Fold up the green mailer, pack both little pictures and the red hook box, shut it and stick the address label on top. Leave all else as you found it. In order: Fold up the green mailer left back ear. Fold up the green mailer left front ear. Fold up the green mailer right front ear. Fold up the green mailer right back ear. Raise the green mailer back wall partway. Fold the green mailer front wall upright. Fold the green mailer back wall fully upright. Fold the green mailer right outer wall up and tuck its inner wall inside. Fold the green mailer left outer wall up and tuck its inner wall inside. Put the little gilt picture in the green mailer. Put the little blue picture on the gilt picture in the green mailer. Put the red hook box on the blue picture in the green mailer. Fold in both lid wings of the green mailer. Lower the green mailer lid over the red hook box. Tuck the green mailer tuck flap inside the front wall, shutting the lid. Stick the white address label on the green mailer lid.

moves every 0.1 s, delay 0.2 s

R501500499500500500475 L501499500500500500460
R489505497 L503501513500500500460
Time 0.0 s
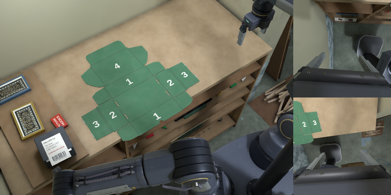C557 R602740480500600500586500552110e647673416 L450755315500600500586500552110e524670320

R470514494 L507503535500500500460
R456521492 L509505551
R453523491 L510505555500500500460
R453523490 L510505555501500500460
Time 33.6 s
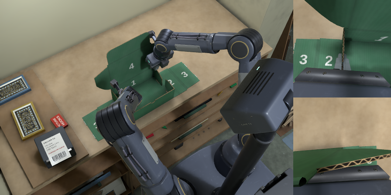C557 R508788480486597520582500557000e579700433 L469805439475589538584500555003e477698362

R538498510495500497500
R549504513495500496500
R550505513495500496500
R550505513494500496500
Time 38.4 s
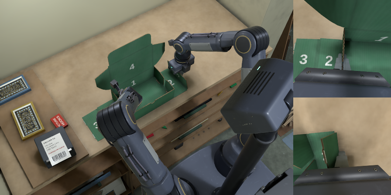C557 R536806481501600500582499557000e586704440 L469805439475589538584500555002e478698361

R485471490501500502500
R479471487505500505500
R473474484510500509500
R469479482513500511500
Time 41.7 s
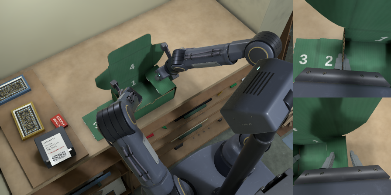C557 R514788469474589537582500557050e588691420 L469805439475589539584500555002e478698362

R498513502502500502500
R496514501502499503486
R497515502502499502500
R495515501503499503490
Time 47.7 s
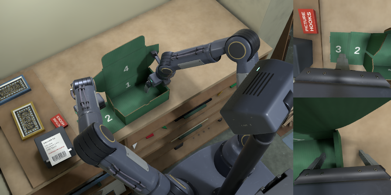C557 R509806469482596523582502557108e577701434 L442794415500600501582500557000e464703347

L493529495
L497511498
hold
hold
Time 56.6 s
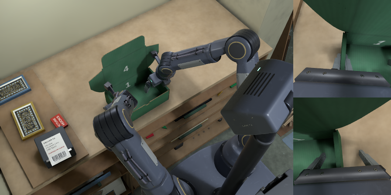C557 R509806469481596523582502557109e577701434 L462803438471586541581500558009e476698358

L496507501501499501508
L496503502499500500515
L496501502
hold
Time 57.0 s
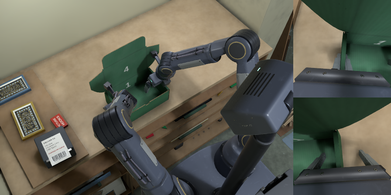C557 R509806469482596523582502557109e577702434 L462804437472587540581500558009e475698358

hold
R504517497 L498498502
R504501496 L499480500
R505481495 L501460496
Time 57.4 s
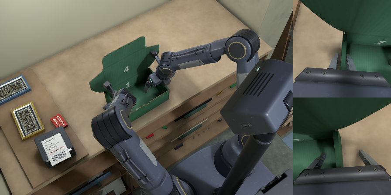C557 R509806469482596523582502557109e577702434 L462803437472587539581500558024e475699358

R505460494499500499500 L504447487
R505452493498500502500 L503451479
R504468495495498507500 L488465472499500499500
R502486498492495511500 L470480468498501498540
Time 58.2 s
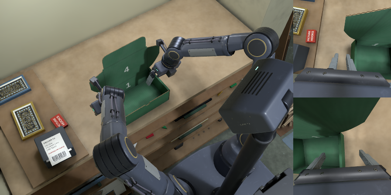C557 R512789467469595509577519561110e593697432 L452779423473588538582500558024e480691332

R503489499494487514500 L451502479495502498540
R504488498496486514460 L449504486495502498540
R505486498498485512460 L448506496496502497540
R506485498501484511460 L446506502496502497540
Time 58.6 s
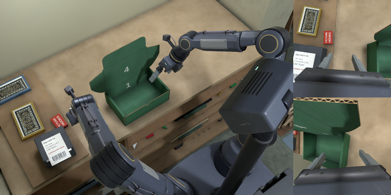C557 R512784466450587493560540569110e604700437 L432779411477591534583500555064e477693328

R507485498503483509500 L446506507496502498533
R507485498505483507500 L448506510496502499500
R508484498508483504460 L448506511496502498500
R508484498510483502460 L447507511496501498500
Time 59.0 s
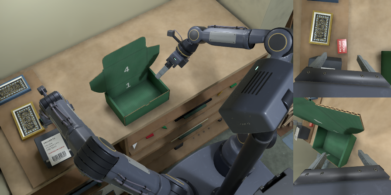C557 R515778466440578481536547580096e612703439 L409782412483594529585500553105e464700336

R507485498510485500471 L449508510497501499500
R508487499510486499500 L452509509497501499500
R508487498510485497500 L460520507
R508487498511485495500 L472533506
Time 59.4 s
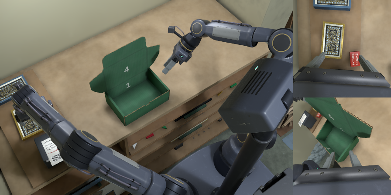C557 R518772465443578477514537592039e615703438 L387785417487596524586499550110e451716349

R508486498511485494500 L484528503
R507486498511486494500 L494511501
R507487499511486493500
R508488499511486492500e493499501
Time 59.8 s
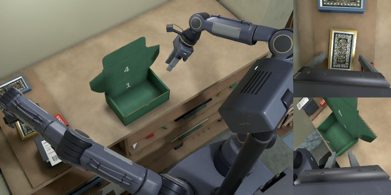C557 R521766465453585478495522597038e614701436 L374796419488597522587499550110e443732358

R507488499510486491500
R507488498510486491500
R507488498510486490500
R507489499509486490500
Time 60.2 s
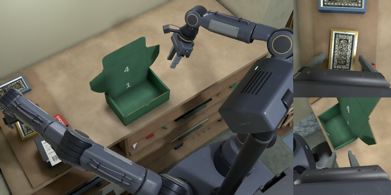C557 R523761465466593484476509597038e611700435 L374796419488597522587500550110e443732358

R506489499509486490500
R506489499508486489500
R507488498508487488500
R507489498507487489500
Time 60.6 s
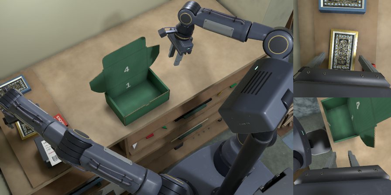C557 R526756464483598492457500590038e607699435 L374796419487597522587500550110e443732358

R505492499505491492500
hold
hold
hold
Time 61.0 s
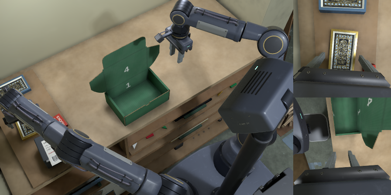C557 R528751464499600500442499581038e601699435 L374796419487597522587500550110e443732358

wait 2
R503500499 L502499498
hold
L502498498
hold
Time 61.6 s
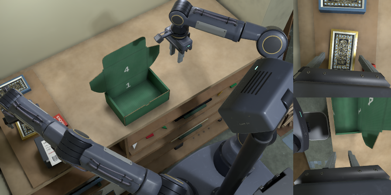C557 R528752464500600500442500581038e601699435 L374796419488597522587500550110e443732358

hold
L502503500
L503507499
L502512499
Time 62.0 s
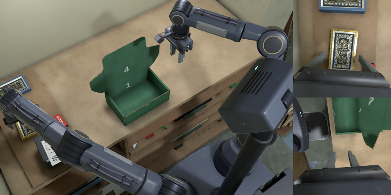C557 R528752464500600500442500581038e602699435 L374796419487597522587500550110e443731357

L501513499
L501512499
L501508499
hold
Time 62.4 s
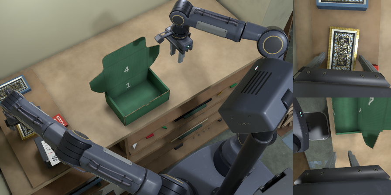C557 R528752464500600500442500581038e602699435 L375801419488597522587500550110e443732357

hold
L501499499500500500495
hold
L501499500
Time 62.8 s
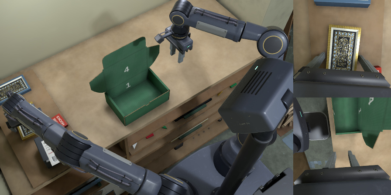C557 R528752464500600500442500581038e602699435 L375803419487597522587500550110e442733357

L501498500500500500495
hold
L502499500500500500495
hold
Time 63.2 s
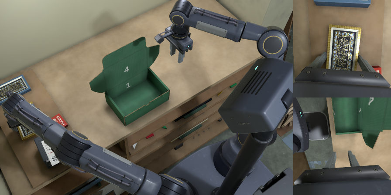C557 R528752464500600500442500581038e602699435 L375803419488597522587500550100e442733357

L501499499500500500495
L501499499
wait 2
L501494500
L501486500
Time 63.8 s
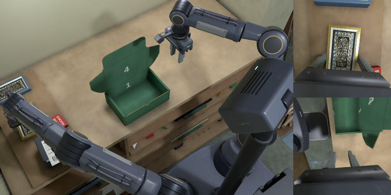C557 R528752464500600500442500581038e602699435 L375803419488597522587500550095e442733357

L501470500
L501458499
L501451500
L501455500
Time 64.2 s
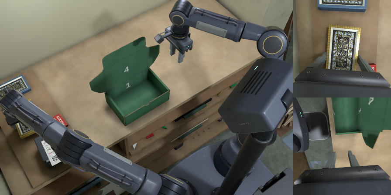C557 R528752464500600500442500581038e602699435 L375795419488597522587500550095e443731357

L501471500
hold
L501499499
hold
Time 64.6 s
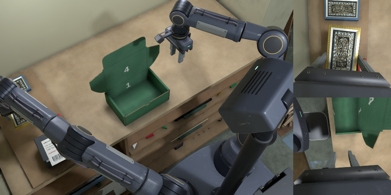C557 R528752464500600500442500581038e602699435 L375781419488597522587499550095e445729360

hold
hold
L515498497500508501500e502486484
L529498494500516501500e507473472
L537496492501519500500
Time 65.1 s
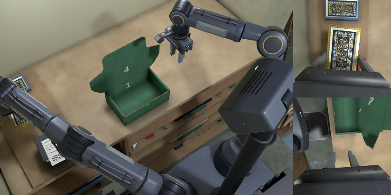C557 R528752464500600500442500581038e602699435 L375781419488597522587499550095e445729360

L536497492500519499500
L535498493500519500500
L536498493500519500500
L535498492500519500500
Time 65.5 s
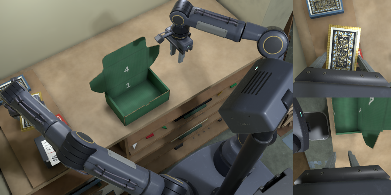C557 R528752464500600500442500581038e602699435 L389780416494597525597500524095e450716346

L534498492500519499500
L534498492500519499500
L535498492500519500500
L536497493500519500500
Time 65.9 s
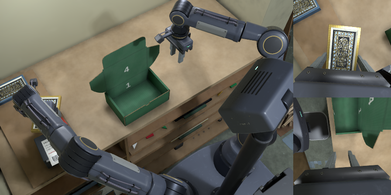C557 R528752464500600500442500581038e601699435 L402780413500597525600500499095e453711340

L535497493500519500500
L534498493500519499500
L534498493500519499500
L535498496500519500500
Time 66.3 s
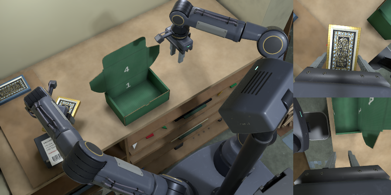C557 R528752464500600500442500581038e601699435 L416780410507597524596500472095e458706334

L535498501500519500500
L534498508500519500500
L532499514500519499500
L530499517500519499500
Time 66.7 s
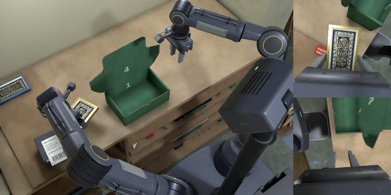C557 R528752464500600500442500581038e601699435 L430779409514597521584500446095e461703331

L529499519500518499500
L532498522501516500500
L535499524501512500500
L540499528
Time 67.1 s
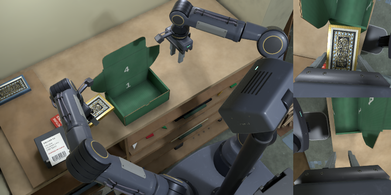C557 R528752464500600500442500581038e601699435 L443779416520597516567499425095e460704336

L543499530500502500500
L546498531e501504525
L546499532
L545499531
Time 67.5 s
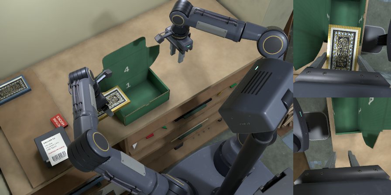C557 R528752464500600500442500581038e601699435 L459779427522597514558499418095e460704344

L544501530
L539511527
L531524522
L519539512
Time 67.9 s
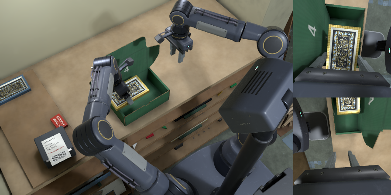C557 R528752464500600500442500581038e601699435 L480780442521597514558499418095e463707359

L507547503
L501542498
L499529498
L500518499
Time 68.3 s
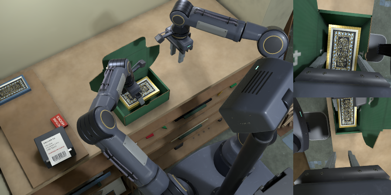C557 R529752464500600500442500581038e602699435 L487795447522597514558499418095e462711366

L501512499
L500505499
hold
hold
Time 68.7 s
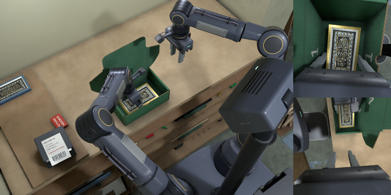C557 R528752464500600500442500581038e602699435 L486805447522597514558499418095e461714368

hold
L501499499500500500510
hold
hold
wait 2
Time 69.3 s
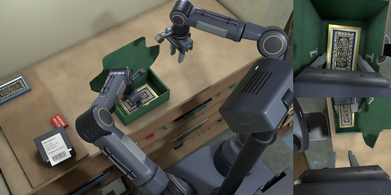C557 R528752464500600500442500581038e602699435 L486805447522597514558499418099e461715368

hold
L500486499
L500464500
L500449499499498501500
L499447496497494502500
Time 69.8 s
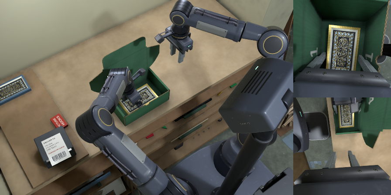C557 R528752464500600500442500581038e602699435 L486801447522597514558499418105e462712366

L496457488495489502500
L491468477493485503500
L487481467491484504500
L486489462491483505500
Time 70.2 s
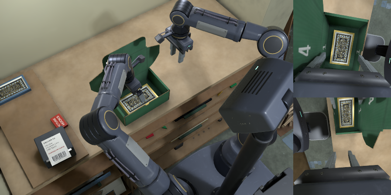C557 R529752464500600500442500581038e602699435 L486783445518597512565498424105e466706362

L485494460491483505500
L484495458490483504500e505490477
L485496459491483504500
L484496459491482505500
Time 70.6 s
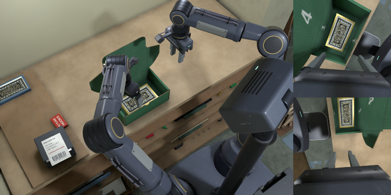C557 R528752464500600500442500581038e601699435 L480777430510599504582494442105e471699352

L485496458491483505500
L485495459490483504500
L484495459490483504500
L484496460491483504500
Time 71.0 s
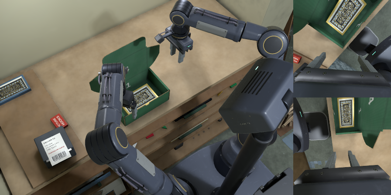C557 R528752464500600500442500581038e601699435 L473776413504600493594494465105e474695342

L485496460491483504500
L485495460491483505500
L488496468493487504500
L495498484496494502500
